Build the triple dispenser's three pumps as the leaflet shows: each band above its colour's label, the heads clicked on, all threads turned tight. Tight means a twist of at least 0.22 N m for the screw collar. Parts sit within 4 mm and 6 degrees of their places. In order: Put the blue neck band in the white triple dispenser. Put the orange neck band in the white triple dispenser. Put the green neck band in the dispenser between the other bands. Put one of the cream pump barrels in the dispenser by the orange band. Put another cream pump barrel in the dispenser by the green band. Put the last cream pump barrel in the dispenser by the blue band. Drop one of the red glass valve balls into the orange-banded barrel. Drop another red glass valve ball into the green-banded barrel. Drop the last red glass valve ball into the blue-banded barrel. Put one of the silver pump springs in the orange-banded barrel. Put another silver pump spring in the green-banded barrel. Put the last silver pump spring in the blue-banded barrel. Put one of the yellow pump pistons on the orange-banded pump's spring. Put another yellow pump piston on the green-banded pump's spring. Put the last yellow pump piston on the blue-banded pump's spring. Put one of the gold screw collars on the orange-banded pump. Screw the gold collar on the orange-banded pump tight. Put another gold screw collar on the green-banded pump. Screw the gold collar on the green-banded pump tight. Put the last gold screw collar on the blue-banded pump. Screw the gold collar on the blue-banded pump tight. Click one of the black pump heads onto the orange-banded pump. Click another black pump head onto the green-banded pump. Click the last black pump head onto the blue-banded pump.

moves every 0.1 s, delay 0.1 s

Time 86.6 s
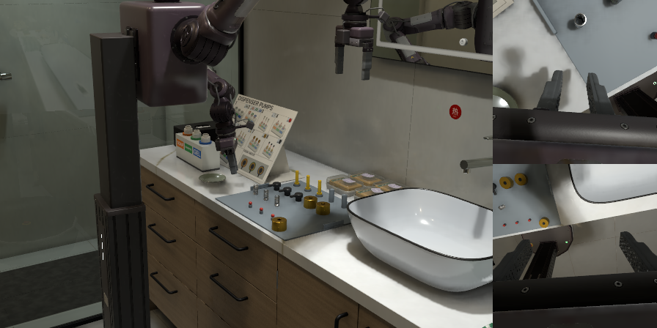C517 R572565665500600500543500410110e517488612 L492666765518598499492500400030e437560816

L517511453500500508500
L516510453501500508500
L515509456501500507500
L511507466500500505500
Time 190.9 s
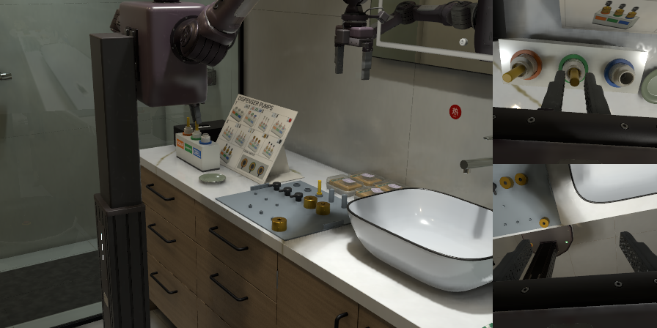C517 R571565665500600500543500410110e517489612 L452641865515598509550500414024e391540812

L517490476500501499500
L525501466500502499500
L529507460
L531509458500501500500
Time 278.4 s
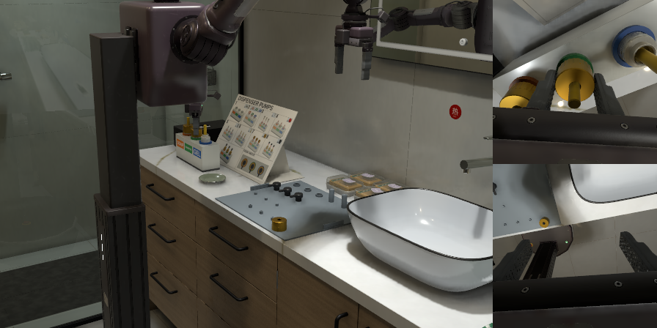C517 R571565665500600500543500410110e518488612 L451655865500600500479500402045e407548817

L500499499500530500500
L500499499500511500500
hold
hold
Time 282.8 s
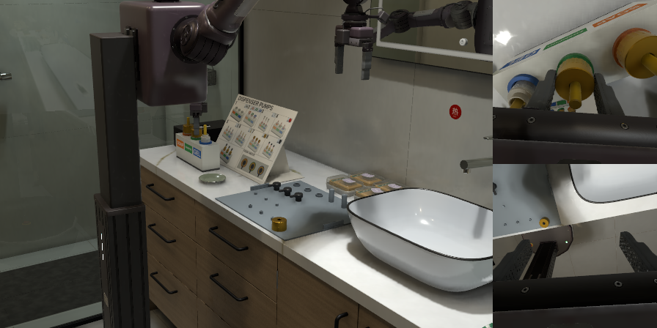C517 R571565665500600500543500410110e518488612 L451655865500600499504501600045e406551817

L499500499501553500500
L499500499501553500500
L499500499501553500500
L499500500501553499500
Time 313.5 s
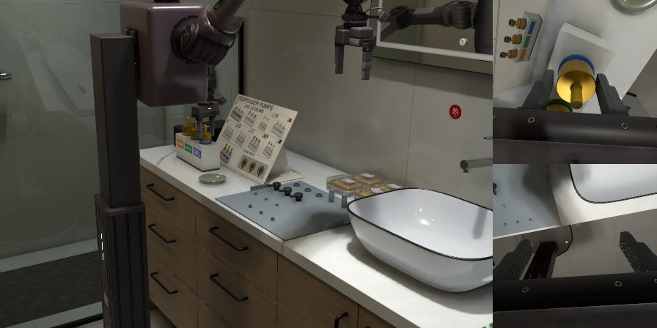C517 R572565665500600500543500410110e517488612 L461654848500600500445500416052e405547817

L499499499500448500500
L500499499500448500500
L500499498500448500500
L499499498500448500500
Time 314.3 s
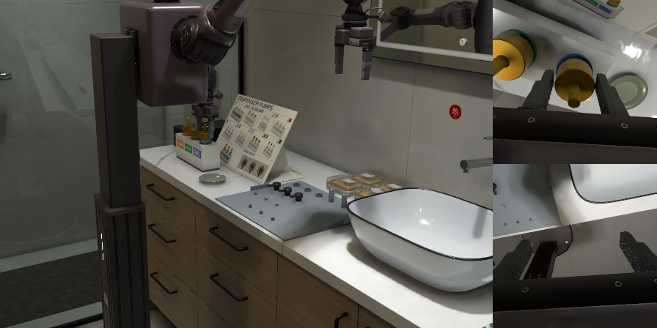C517 R571565665500600500543500410110e517488612 L461654848500600500585500447052e404548817

L499499499500448500500
L501498499500448500500
L499499498500448500500
L499499499500448500500
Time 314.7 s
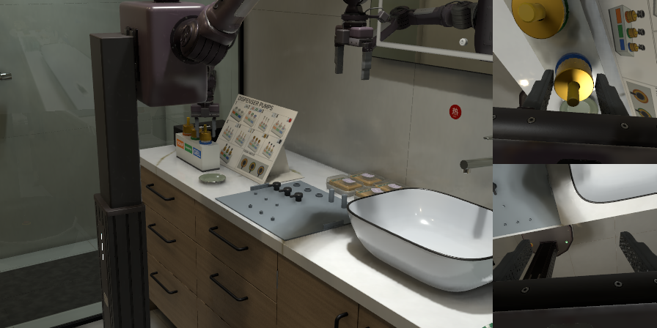C517 R571565665500600500543500410110e517488612 L461654848500600500597500524052e405547817

L499499499500448500500
L500499498500448500500
L500499499500448500500
L499499499500447500500
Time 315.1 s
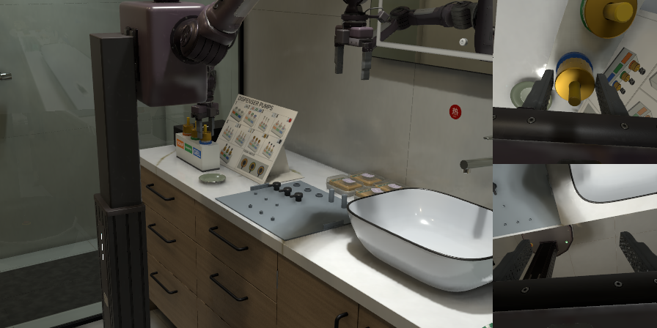C517 R571565665500600500543500410110e517488612 L461654848501600500559500581052e404547817

L499499499500448500500
L499499499500448500500
L500499499500448500500
L500499498500448500500
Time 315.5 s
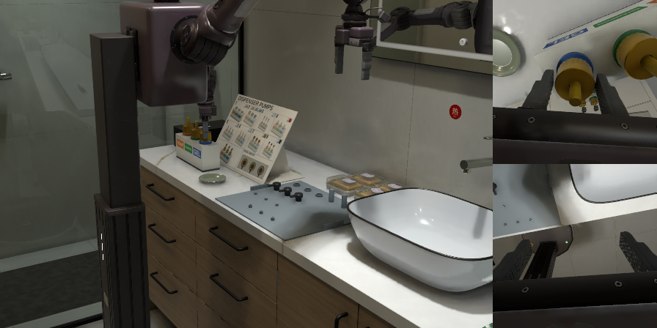C517 R571565665500600500543500410110e517488612 L461654848500600500483500599052e404548817

L500499498500448500500
L499499498500448500500
L500498499500448500500
L499499499500448500500
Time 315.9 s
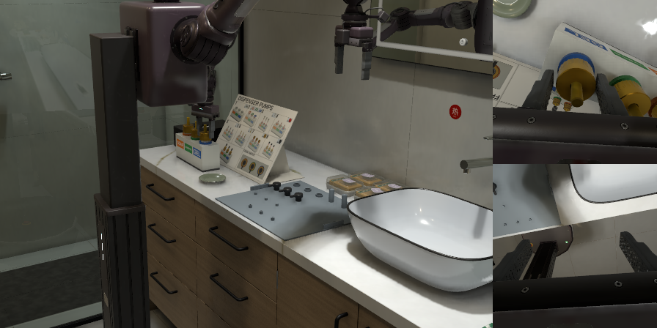C517 R571565665500600500543500410110e517488612 L461654848500600500418500557052e404548816

L499499499500452500500e503499501
L499499498500470499500
L500498499500489499500
hold
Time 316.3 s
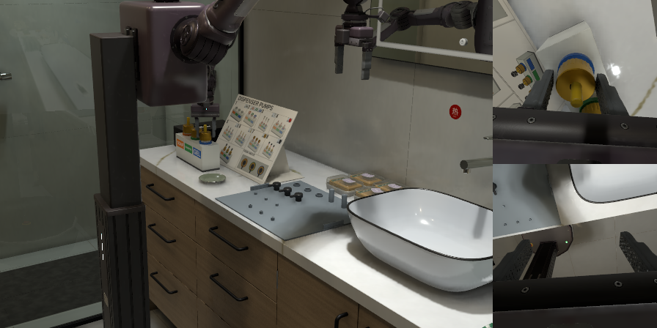C517 R571565665500600500543500410110e518488612 L461654848500600500400500493052e404548816

L500499499500501500489
hold
hold
hold
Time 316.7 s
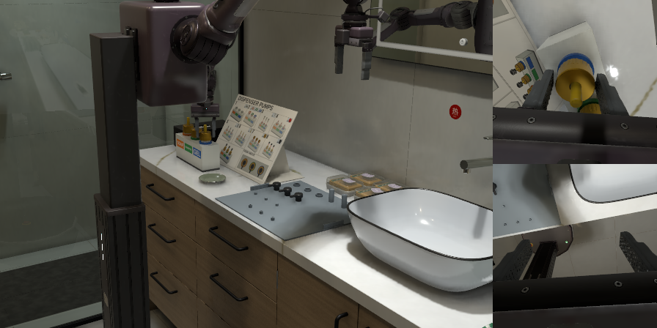C517 R571565665500600500543500410110e518488612 L461655848500600500400500493052e404548817

hold
hold
L500499498500503500500
L500499498501522500494
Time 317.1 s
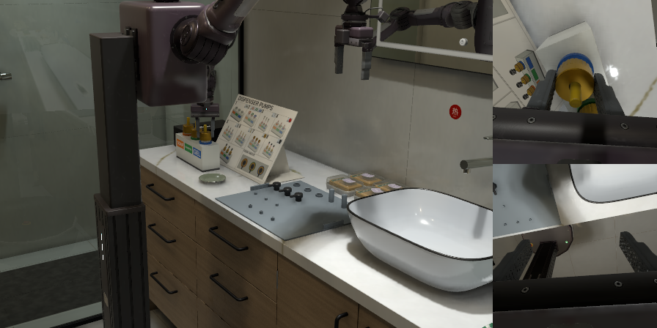C517 R571565665500600500543500410110e518488612 L461655848500600500400500494045e404548817

L500499498501542500500
L500499498500551500500
L500499498500552500500
L500499498500552500500
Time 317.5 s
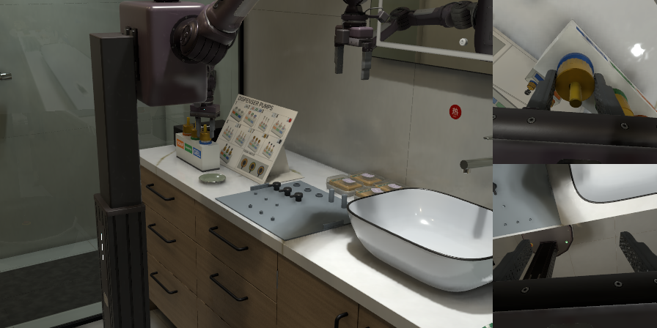C517 R571565665500600500543500410110e518488612 L461655848500600500416500554045e404548817

L500499498500552500500
L500499498500552500500
L500499498500552500500
L500499498500552500500
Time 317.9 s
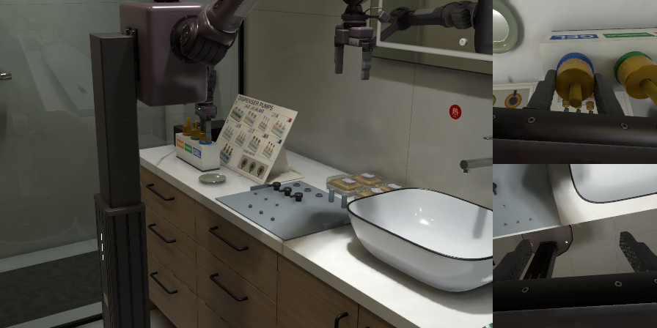C517 R571565665500600500543500410110e518488612 L461655848500600500470500595045e404548817

L500499498500553500500
L500499498500553500500
L500499498500552500500
L500499498500552500500e504498502
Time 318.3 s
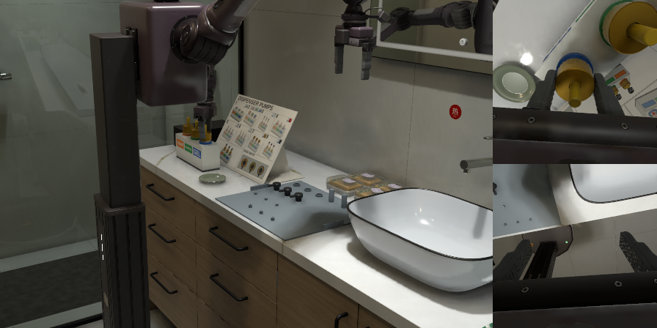C517 R571565665500600500543500410110e518488612 L461655848500600500556500583045e404548817

L500499498500553500500
L500499498500552500500
L500499498500552500500
L500499498500552500500
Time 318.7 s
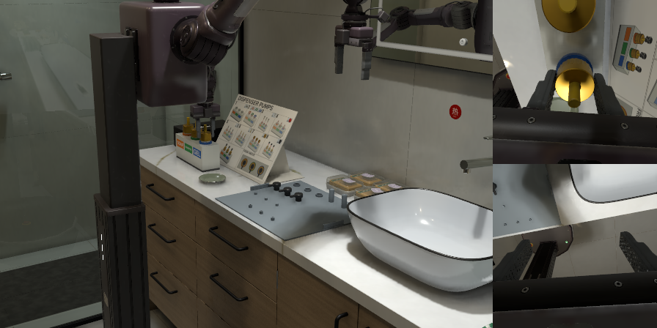C517 R571565665500600500543500410110e517489612 L461655848500600500598500518045e405547817

L500499498500552500500
L500499498500552500500
L500499498500553500500
L500499498500553500500
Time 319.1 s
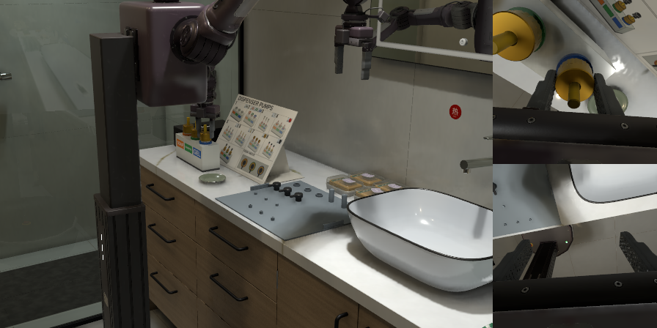C517 R571565665500600500543500410110e517489612 L461655848500600500587500450045e405547817

L500499498500552500500
L500499498500552500500
L500499498500552500500
L500499498500552500500
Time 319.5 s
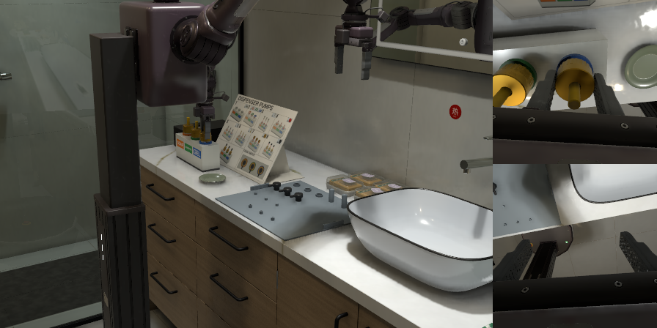C517 R571565665500600500543500410110e517489612 L461655848500600500524500403045e405547817

L500499498500552500500e504497502
L500499498500552500500
L500499498500549500500
L500499498500530500500
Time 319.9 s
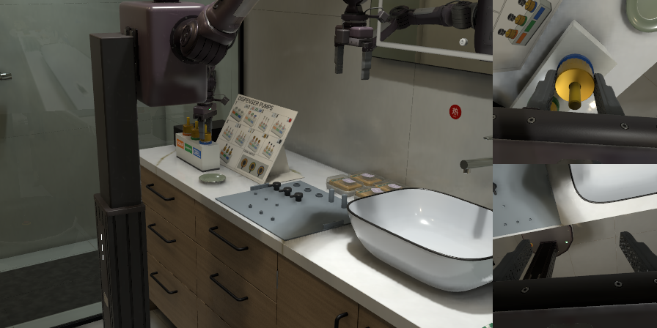C517 R571565665500600500543500410110e517489612 L461655848500600500440500420045e405546817

L500499498500510500500
hold
L500499498500500500500
hold
L500499498500500500510
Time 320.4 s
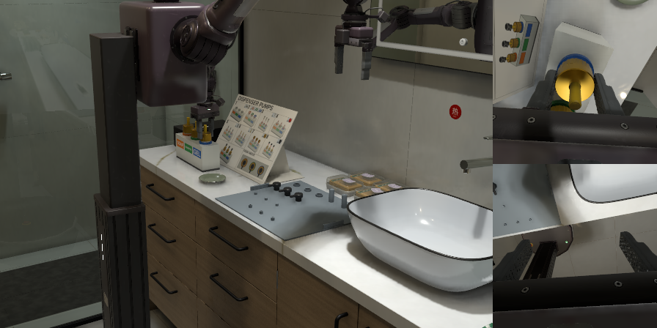C517 R571565665500600500543500410110e517489612 L461655848500600500426500432045e405546817

L500499498500500500507
hold
hold
hold
L500499499500499500500
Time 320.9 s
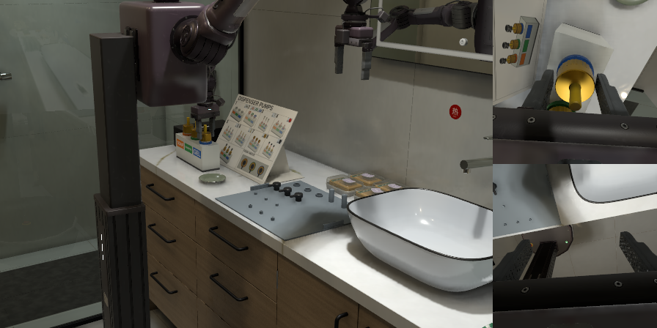C517 R571565665500600500543500410110e517489612 L461655847500600500426500432052e405546817

L499499499500496500500
L498499499500478500500
L498499499500459500500
L499499499500451500500
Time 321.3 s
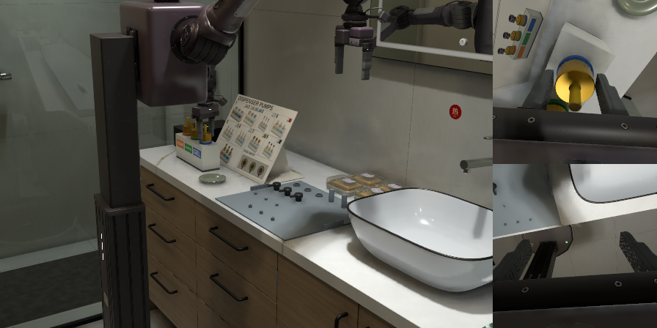C517 R571565665500600500543500410110e517488612 L461655847500600500452500412052e405547817

L500499499500450500500
L500499499500451500500
L499499499500451500500
L500498499501450500500
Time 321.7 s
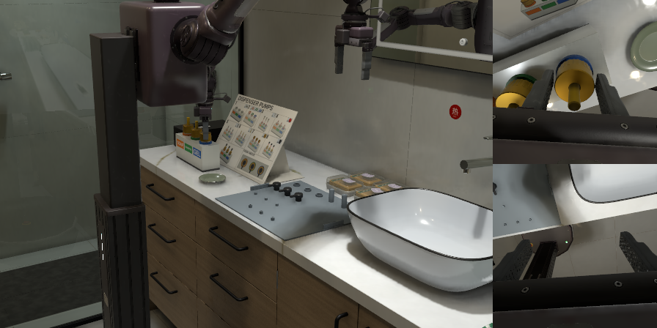C517 R571565665500600500543500410110e517488612 L461655848500600500516500401052e405547817

L499499498501450500500
L499499498500450500500
L499499499500450500500
L500499499500450500500
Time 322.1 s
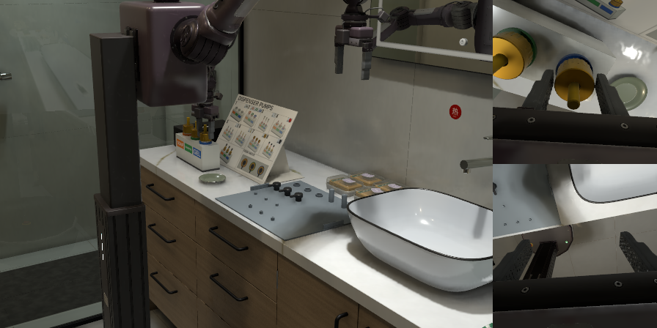C517 R571565665500600500543500410110e517488612 L461655848500600500586500448052e405548817

L500499498500450500500
L500499498500450500500e504498502
L499499499500450500500
L500498499501450500500
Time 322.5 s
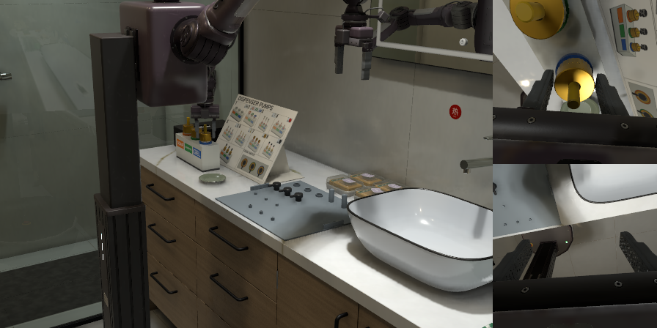C517 R571565665500600500543500410110e517489612 L461655848500600500597500523052e405547817

L498499498500450500500
L499499499500451499500
L499499499500450500500
L500499499500450500500
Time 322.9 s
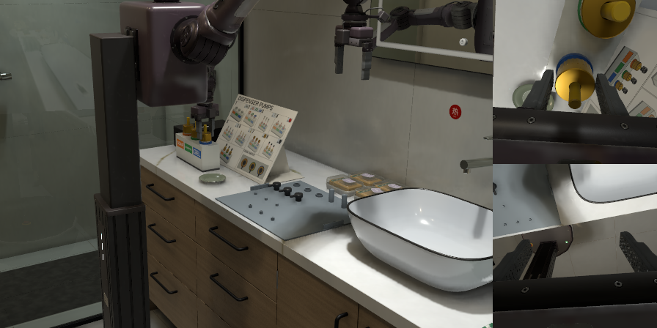C517 R571565665500600500543500410110e517488612 L461655848500600500554500584052e405548817

L500499499500454500500
L500499499500472500500
L500499498500490500500
hold
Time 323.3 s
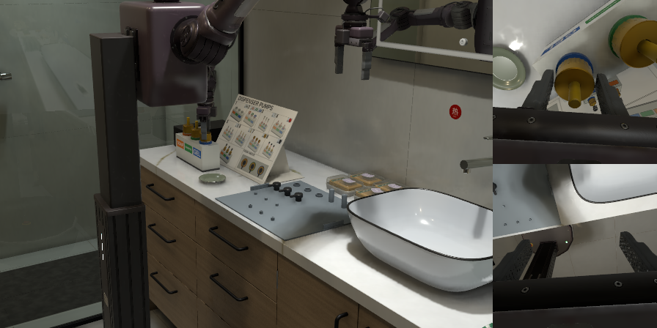C517 R571565665500600500543500410110e517488612 L461655848500600500513500599052e405548817

L499498498500500500488
hold
hold
hold
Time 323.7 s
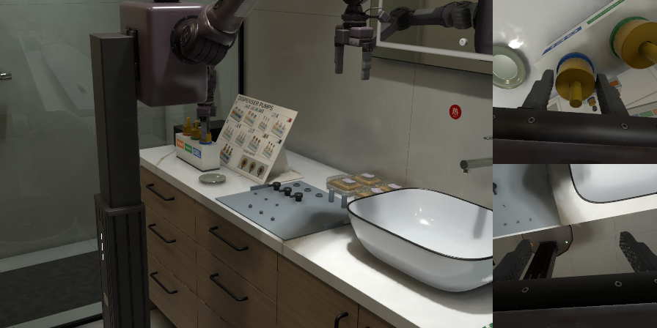C517 R571565665500600500543500410110e517488612 L461655848500600500512500599052e405548817

hold
hold
L500499499500504500500
L500500499500523500494
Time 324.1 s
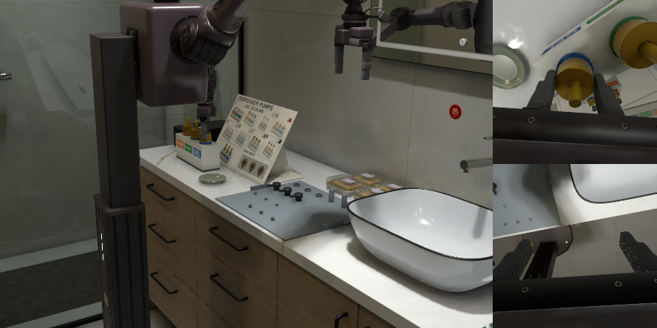C517 R571565665500600500543500410110e517488612 L461655848500600500515500599045e405548817

L500500499500543500500
L500500499500551500500
L500500499500552500500
L500500499500553500500
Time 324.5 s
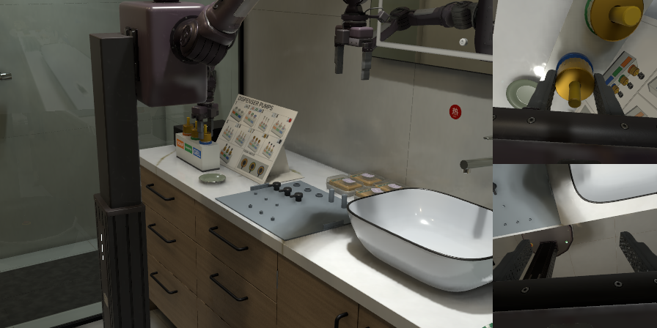C517 R571565665500600500543500410110e517489612 L461655848500600500569500572045e405548817

L500500499500553500500
L500501499500553500500
L500501499500553500500
L500501499500553500500e503497501
